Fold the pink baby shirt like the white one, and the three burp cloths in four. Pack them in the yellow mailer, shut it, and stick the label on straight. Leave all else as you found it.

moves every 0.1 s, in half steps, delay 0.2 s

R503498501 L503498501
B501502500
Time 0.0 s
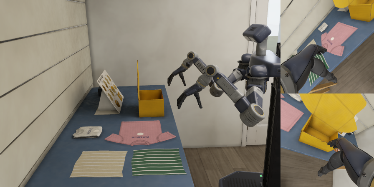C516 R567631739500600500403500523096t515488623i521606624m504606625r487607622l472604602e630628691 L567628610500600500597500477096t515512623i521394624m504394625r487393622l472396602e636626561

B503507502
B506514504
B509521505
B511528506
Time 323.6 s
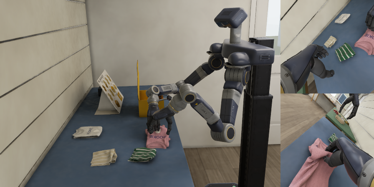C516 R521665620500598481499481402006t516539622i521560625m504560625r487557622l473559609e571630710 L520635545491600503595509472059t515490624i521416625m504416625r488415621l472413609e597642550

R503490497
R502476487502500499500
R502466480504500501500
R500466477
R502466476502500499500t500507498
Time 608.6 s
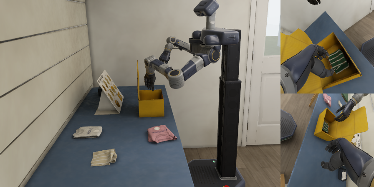C516 R551613815483595526460518410045t515517624i521576626m504577625r487577621l473579609e632591849 L520633722500600491504491401053t515487624i521419625m504419625r487418621l472416609e556596633

L502500419497496499500t500502500
L501500417498496501500t500502500i500498500m500498500r500498500l500498500
L500502415498496501500
L501504417t500502500i500498500m500498500r500498500l501498500
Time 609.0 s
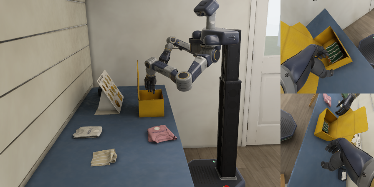C516 R551613815483595526460518410045t515517624i521576626m504577625r487577621l473579609e632591849 L521633704501599490507490401057t515489624i521417625m504417625r487417621l472414609e566597623

L501506417497498499500e543506472
L502506419497496499500t500502500i499498500m500498500r500498500e543508477
L502506419497496499500l500499500
L501508417498496501500t500502500i500498500m500498500r500498500
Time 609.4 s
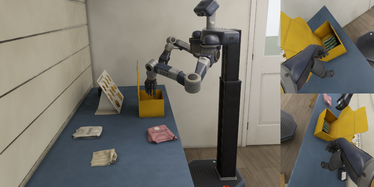C516 R551613815483595526460518410045t515517624i521576626m504577625r487577621l473579609e632591849 L520634686501599489509489401061t515491624i521415625m504415625r487415621l473412609e577598617

L501510417498496501500t500502500i500498500l500499500
L502510419497496499500t500502500i500498500m500498500r500498500l500499500
L500510420497496499500t500502500l500499500
L500512420498496501500t500502500i500498500m500498500r500498500l500498499
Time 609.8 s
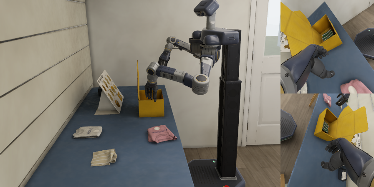C516 R551613815483595526460518410045t515517624i521576626m504577625r487577621l473579609e632591850 L520636668501599488512488401065t515493624i521413625m504413625r487413621l473410609e586598612

L500512420498496501500
L501512423
L501508453
L501502485l499497499
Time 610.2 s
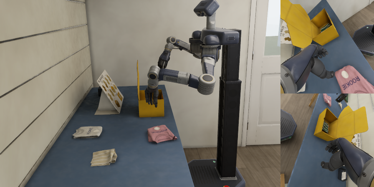C516 R551613815483595526460518410045t515517624i521576626m504577625r487577621l473579609e632591850 L520639650502599487515487402069t515495624i521411625m504411625r487411621l473411609e592598610

hold
hold
hold
hold
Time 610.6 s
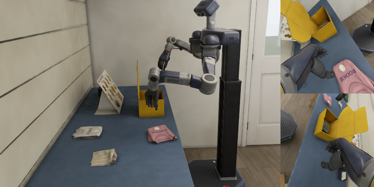C516 R551613815483595526460518410045t515517624i521576626m504577625r487577621l473579609e632591850 L520640646502599487515487402069t515495624i521411625m504411625r487411621l473411609e592597609

L503498501
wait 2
L503526503493498498500t500499500r500501500l500498500
L505554502484496497500t500499500r500502500l500499500
L505564502482496498500t500495500i500502500m500502500
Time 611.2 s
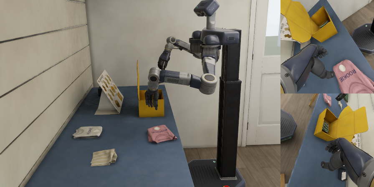C516 R551613815483595526460518410045t515517624i521576626m504577625r487577621l473579609e632591850 L520640647502599486515486402069t515495624i521411625m504411625r487411621l473411609e592598610

L505564502484496497500t500498500i500503500m500503500r500502500l500501500
L507564502484496497500t500495500m500502500e498522511
L507564502485498499500t500499500i500503500m500502500r500502500l500502500e496524514
L507562502485498499500t500495500
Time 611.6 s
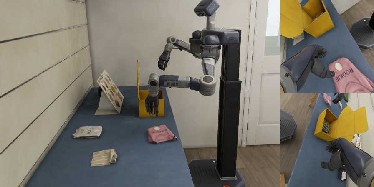C516 R551613815483595526460518410045t515517624i521576626m504577625r487577621l473579609e632591850 L521653647505597475517475405064t515492624i521413625m504413625r487413621l473410609e592600611

L505560502484496497500t500501500i500501500
L505554502t500501500m500501500
L503542501496500501500
L502528499
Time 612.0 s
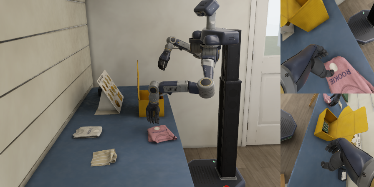C516 R551613815483595526460518410045t515517624i521576626m504577625r487577621l473579609e632591850 L522668647509593463519462409060t515490624i521415625m504414625r487414621l473413609e590605614

L502518499r500502500l500502500
L503508497497500499500t500495500i500503500m500501500
L502502495496500499500t500497500m500503500r500503500l500503500
L502500495494500500500t500497500i500502500m500501500r500503500l500503500
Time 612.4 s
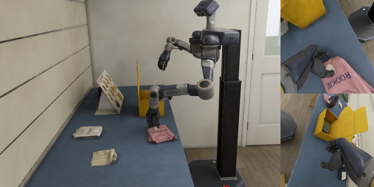C516 R551613815483595526460518410045t515517624i521576626m504577625r487577621l473579609e632591850 L522674647508592462519461410061t515491624i521415625m504415625r487415621l473414609e590607615

L503500497491500499500t500492500i500504500m500503500r500506500l500505500
L503500497493500498500t500501500i500501500
L502500495495500498500t500496500i500503500m500503500r500505500l500504500
L502500493493500498500t500491498i500506499m500505499r500504500l500504500
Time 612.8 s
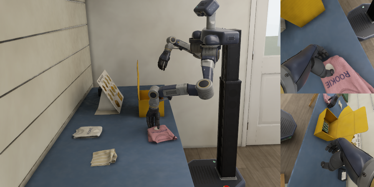C516 R551613815483595526460518410045t515517624i521576626m504577625r487577621l473579609e632591850 L522674646509590457519456412051t515484625i521419625m504418626r487420621l473419609e589606615

L502502495494500500500
L503502497496500499500t501485497i500509499m500506499r500503500l500504500
L502500495t501491499r500504500l500504500
L502500495t500502502i500503501m500504501r500504500l500504500
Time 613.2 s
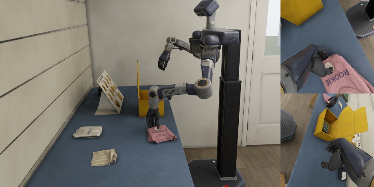C516 R551613815483595526460518410045t515517624i521576626m504577625r487577621l473579609e632591850 L522675644510588454518453414037t515476623i521425625m504423625r487425621l473423609e588605615

L504502494t499503502i500502501m500503501r500505500l500505500
L504504494503500501500i500503501m500504501r500504500
L502502495m500505500
L502500495503500501500t500497500m500501500r500504500l500504500
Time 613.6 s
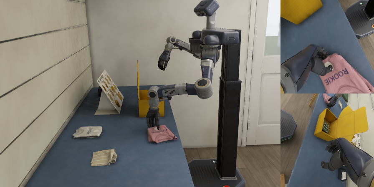C516 R551613815483595526460518410045t515517624i521576626m504577625r487577621l473579609e632591850 L523675643510588453518452414030t515474624i521430625m504428625r487430621l473429609e589605615

L501500497t501490498i500505499m500502499r500504500l500504500
Lt501484496i500508498m500504499r500504500l500504500
Lt501489497i500506498m500504499r500503500l500503500
Lt500497500i500502500r500503500
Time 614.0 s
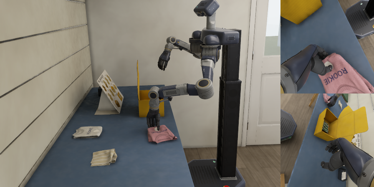C516 R551613815483595526460518410045t515517624i521576626m504577625r487577621l473579609e632591850 L523675642510589454518453413023t515471624i521434625m504430625r487434621l473432609e590605615

Lt500503501r500503500l500502500
Lt499504502i500499501l500502500
Lt499504501r500502500l500502500
Lm500500501l500502500
Lt500502501r500502500
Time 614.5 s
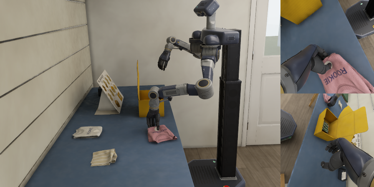C516 R551613815483595526460518410045t515517624i521576626m504577625r487577621l473579609e632591850 L523675643509589454518453413015t515466623i521438625m504434625r487439622l473437609e589605615

Li500499500
Lt500502501
Lt500501500m500501500l500501500
Li500501500
L504500499i501500500l499500500
L503500497t500502500m500502500r500496500l500496500
L502502495
L502502495t500500501r500499500l500499500
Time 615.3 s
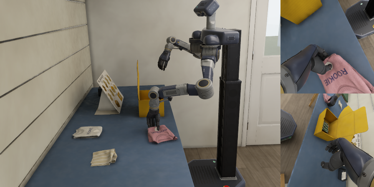C516 R551613815483595526460518410045t515517624i521576626m504577625r487577621l473579609e632591850 L523676642509589454518453413017t515468624i521437625m504435625r487440622l472438609e590606615

L502502495497500499500t500497500i499501500r500503500l500503500
Lt501490498i499504499m500502499r500504500l500504500
L503500497t501484495i499508498m500505499r500504500l500504500
L503498497t501485495i500508498
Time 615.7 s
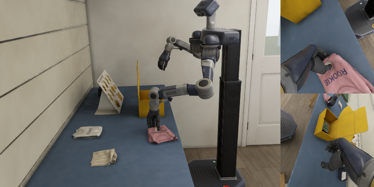C516 R551613815483595526460518410045t515517624i521576626m504577625r487577621l473579609e632591850 L523676641510588453518452414013t515466624i521438625m504437625r487440622l472438609e589605615

Lm500504499
L501498497t501491497i500506499m500503499r500502500l500502500
hold
L502498499m500503499r500502500
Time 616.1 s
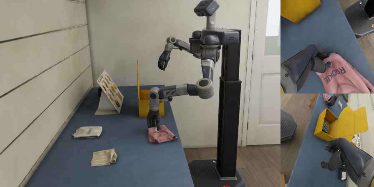C516 R551613815483595526460518410045t515517624i521576626m504577625r487577621l473579609e632591850 L523676641510588453518452414002t516458622i521442624m504441624r487443622l472441609e590605614

Lt501490496i499507497m500504499r500502500l500501500
Ll500501500
L502496499
L502492499
L501484497
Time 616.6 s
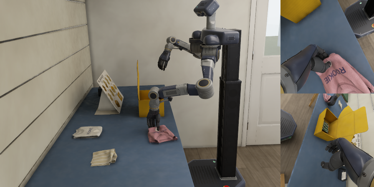C516 R551613815483595526460518410045t515517624i521576626m504577625r487577621l473579609e632591850 L523675641510588453518452414001t516458622i520442624m504442625r487445622l472443609e590605614

L502476495
L504472492
L503472490
L503474490
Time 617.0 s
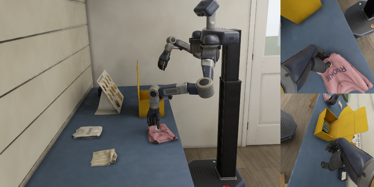C516 R551613815483595526460518410045t515517624i521576626m504577625r487577621l473579609e632591850 L523671640510588453518452414001t516458622i520442624m504442625r487445622l472443609e590603613

L502474493
L502480495
hold
hold
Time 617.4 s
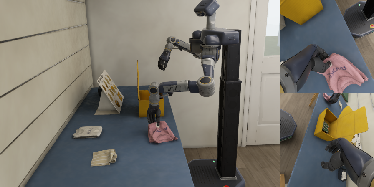C516 R551613815483595526460518410045t515517624i521576626m504577625r487577621l473579609e632591850 L523666638510588453518452414001t516458622i520442624m504442625r487445622l472443609e591601612

hold
L503474490503502501500
L505448479
L506438475504504501500
L505440479
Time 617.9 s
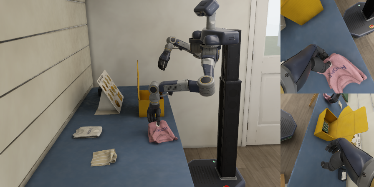C516 R551613815483595526460518410045t515517624i521576626m504577625r487577621l473579609e632591850 L524662637509588454518453413001t516458622i520442624m504442625r487445622l472443609e592598610

L503438484504504499500
L502436487504504501500
L503436490504504501500
L502436495504504501500
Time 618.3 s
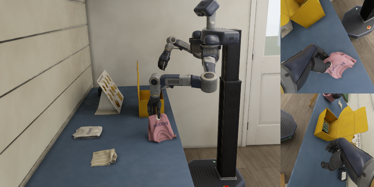C516 R551613815483595526460518410045t515517624i521576626m504577625r487577621l473579609e632591850 L524649633508590457515456411001t516458622i520442624m504442625r487445622l472443609e593592607

L502436499504504499500
L499436504504504499500
L499438511503504501500e487480498
L500440517503504501500
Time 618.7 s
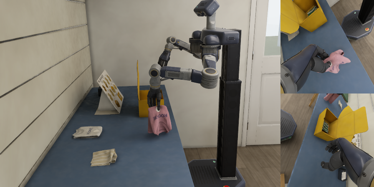C516 R551613815483595526460518410045t515517624i521576626m504577625r487577621l473579609e632591850 L524635632506591459512459410001t516458622i520442624m504442625r487445622l472443609e592586605

L500442523504504499500
L497444528504504499500
L497448535504504501500
L497452541504504501500
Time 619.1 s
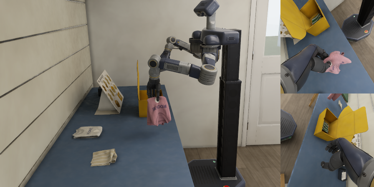C516 R551613815483595526460518410045t515517624i521576626m504577625r487577621l473579609e632591850 L524623635505592461510461408001t516458622i520442624m504442625r487445622l472443609e590583605

L497456546504504501500e474464505
L496460550504504501500e474454505
L497468554504504501500
L496474556504504501500
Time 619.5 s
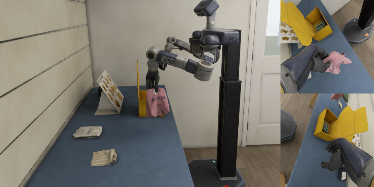C516 R551613815483595526460518410045t515517624i521576626m504577625r487577621l473579609e632591849 L522612646503593464506464407001t516458622i520442624m504442625r487445622l472443609e584574606

L495478559504504501500
L496482561504504501500
L497486560504504501500i500508498
L497490560504504501500
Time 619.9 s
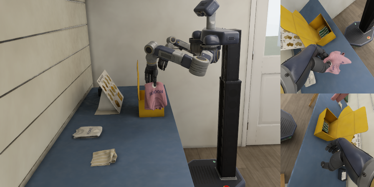C516 R551613815483595526460518410045t515517624i521576626m504577625r487577621l473579609e632591850 L521606658502594467503467406001t516458622i520442624m504442625r487445622l472443609e576571609

L497492560504504501500
L498496562504504501500r500501500l500501500
L498498562504504501500
L498500556504504501500
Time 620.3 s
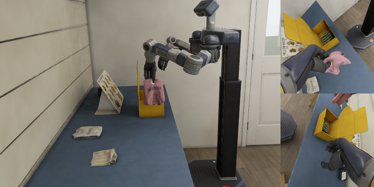C516 R551613815483595526460518410045t515517624i521576626m504577625r487577621l473579609e632591850 L520604672501595470501470405001t516458622i521442625m504442625r487445622l472443609e569570614

L499500534
hold
L502500499
hold
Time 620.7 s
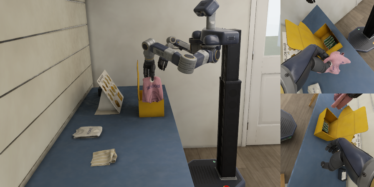C516 R551613815483595526460518410045t515517624i521576626m504577625r487577621l473579609e632591849 L519605682500596472498472404001t516458622i521442625m504442625r487446622l472444609e565569617

hold
L502498499
hold
hold
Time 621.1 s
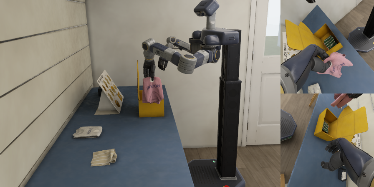C516 R551613815483595526460518410045t515517624i521576626m504577625r487577621l473579609e632591849 L519605682500596472498472404001t516458622i521442625m504442625r487446622l472444609e565570617

hold
hold
hold
hold
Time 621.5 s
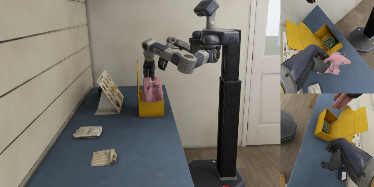C516 R551613815483595526460518410045t515517624i521576626m504577625r487577621l473579609e632591849 L519605682500596472498472404001t516458622i521442625m504442625r487446622l472444609e565570617

hold
hold
hold
hold
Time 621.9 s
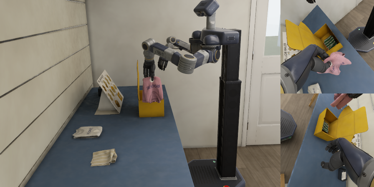C516 R551613815483595526460518410045t515517624i521576626m504577625r487577621l473579609e632591849 L519605682500596472498472404001t516458622i521442625m504442625r487446622l472444609e565570617

hold
hold
hold
hold
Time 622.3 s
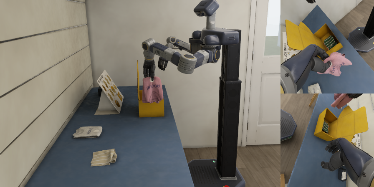C516 R551613815483595526460518410045t515517624i521576626m504577625r487577621l473579609e632591849 L519605682500596472498472404001t516458622i521442625m504442625r487446622l472444609e565570617

hold
hold
hold
hold
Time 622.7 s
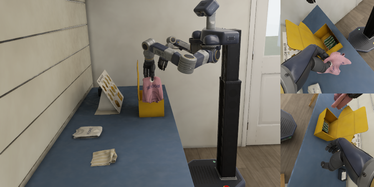C516 R551613815483595526460518410045t515517624i521576626m504577625r487577621l473579609e632591849 L519605682500596472498472404001t516458622i521442625m504442625r487446622l472444609e565570617

hold
hold
hold
hold
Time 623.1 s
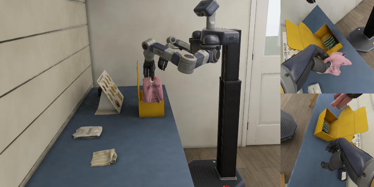C516 R551613815483595526460518410045t515517624i521576626m504577625r487577621l473579609e632591849 L519605682500596472498472404001t516458622i521442625m504442625r487446622l472444609e565570617

hold
hold
hold
hold
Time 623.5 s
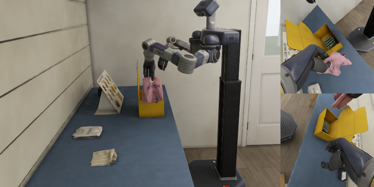C516 R551613815483595526460518410045t515517624i521576626m504577625r487577621l473579609e632591849 L519605682500596472498472404001t516458622i521442625m504442625r487446622l472444609e565570617

hold
hold
hold
hold
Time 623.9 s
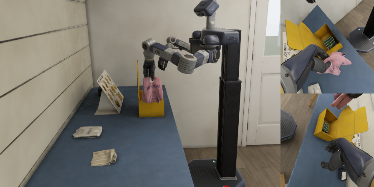C516 R551613815483595526460518410045t515517624i521576626m504577625r487577621l473579609e632591849 L519605682500596472498472404001t516458622i521442625m504442625r487446622l472444609e565570617

hold
hold
hold
hold
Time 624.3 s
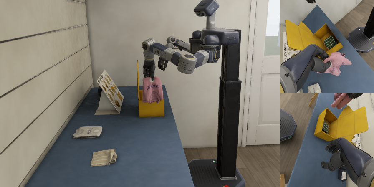C516 R551613815483595526460518410045t515517624i521576626m504577625r487577621l473579609e632591849 L519605682500596472498472404001t516458622i521442625m504442625r487446622l472444609e565570617

L503498527496504501500e476500521
L504496556494510500500t501489496e457490536
L504496566493512498500e452484544
L504496566493510498500
